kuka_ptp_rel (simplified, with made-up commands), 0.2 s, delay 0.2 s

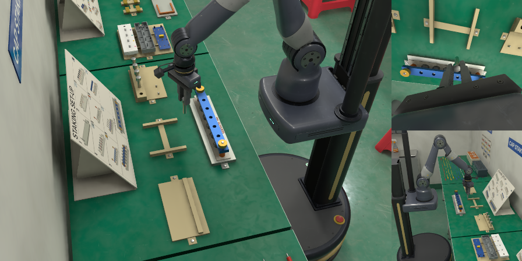R joints 2 31 101 -1 47 -28, 453 -19 939, 1 -1 -100, 45 -90 2, 18. Torso joints 526. Base. Camera 698 1082 1925, -18 -68 -71, -97 25 0

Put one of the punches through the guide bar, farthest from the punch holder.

PTP_REL {A1 -6.29, A2 -2.08, A3 3.60, A4 -0.20, A5 -1.67, A6 -13.76}
GRIP(0.3)
